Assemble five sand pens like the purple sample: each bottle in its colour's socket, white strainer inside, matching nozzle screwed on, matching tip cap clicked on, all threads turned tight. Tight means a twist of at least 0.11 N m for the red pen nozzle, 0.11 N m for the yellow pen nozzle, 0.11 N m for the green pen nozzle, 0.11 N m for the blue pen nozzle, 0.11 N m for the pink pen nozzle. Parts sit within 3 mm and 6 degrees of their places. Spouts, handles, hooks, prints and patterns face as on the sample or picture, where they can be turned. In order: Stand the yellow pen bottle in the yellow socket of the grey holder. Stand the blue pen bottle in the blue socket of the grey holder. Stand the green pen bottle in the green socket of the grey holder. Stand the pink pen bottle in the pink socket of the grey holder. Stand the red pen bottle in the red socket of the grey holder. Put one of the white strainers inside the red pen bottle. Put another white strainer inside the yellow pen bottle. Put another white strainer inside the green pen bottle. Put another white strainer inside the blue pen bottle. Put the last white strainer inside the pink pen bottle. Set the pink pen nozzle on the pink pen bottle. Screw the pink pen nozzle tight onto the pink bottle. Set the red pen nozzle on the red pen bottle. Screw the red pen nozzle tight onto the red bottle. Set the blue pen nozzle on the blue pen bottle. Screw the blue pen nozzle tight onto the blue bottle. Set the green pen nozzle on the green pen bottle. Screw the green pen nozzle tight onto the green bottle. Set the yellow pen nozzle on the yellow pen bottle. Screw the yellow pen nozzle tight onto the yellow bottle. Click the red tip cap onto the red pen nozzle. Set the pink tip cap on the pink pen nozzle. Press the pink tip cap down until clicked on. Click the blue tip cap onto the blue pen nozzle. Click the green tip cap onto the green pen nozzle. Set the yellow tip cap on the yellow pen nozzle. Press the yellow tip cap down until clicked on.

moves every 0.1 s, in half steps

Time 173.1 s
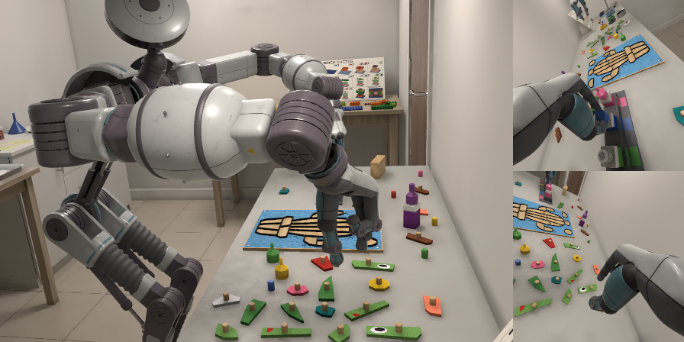C517 R528591431500600500577500563025t521526654i523589655m509554593e411539461 L553614632503600500498500600011t524464653i525421654m509445578e506537758

L498502497499584503500
L498504497499582503500
L498504497501582502500
L498502497503582501500
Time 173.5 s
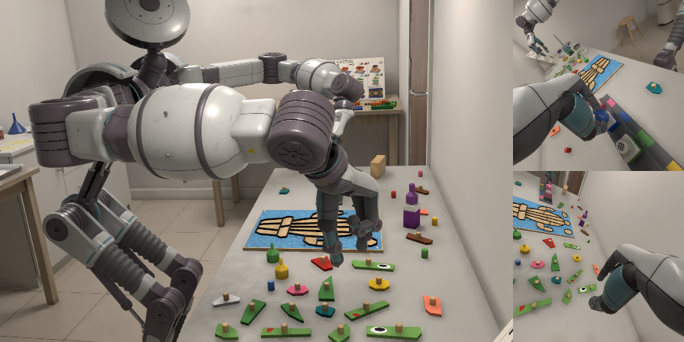C517 R528591431500600500577500563025t521526654i523589655m509554593e411539461 L553614632503600497552501585011t524464653i525421654m509445578e514545749

L498504497503582501500
L497504499503582501500
L497502499503584501500
L497502499503584501500
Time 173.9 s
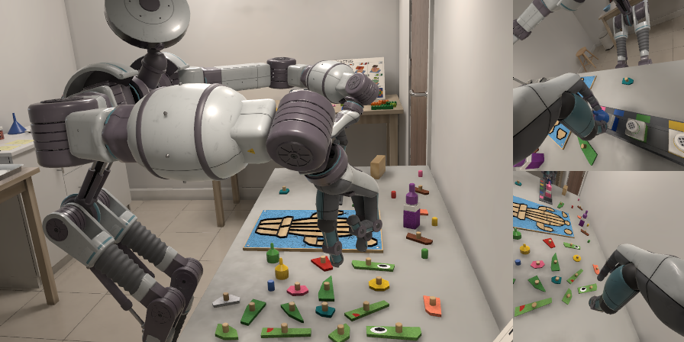C517 R528591431500600500577500563025t521526654i523589655m509554593e411539461 L553614631502600496590500544011t524464653i525421654m509445578e521549735

L497504499504582500500
L498504501504582500500
L498504501504582500500
L498502501504582500500
